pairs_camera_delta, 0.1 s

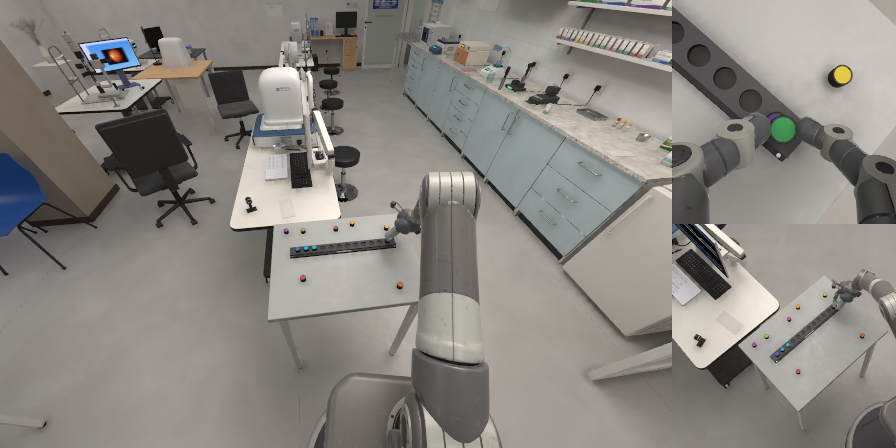R 250 36 1100, -30 36 88, 69 -55 47, 19, tips 0 -23 176, 30 111 168, 0 20 178, -30 111 168. Camera 898, 0 -70 -72

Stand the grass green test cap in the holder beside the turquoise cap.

position x=-52 y=+4 z=-5 rotation rx=-0.5 ry=-2.1 rz=-2.2 grip=-14 thumb thumb_x=+0 thumb_y=+5 thumb_z=-2 index index_x=+0 index_y=-5 index_z=+3 middle middle_x=+0 middle_y=-9 middle_z=-3 ring ring_x=+0 ring_y=-5 ring_z=+3
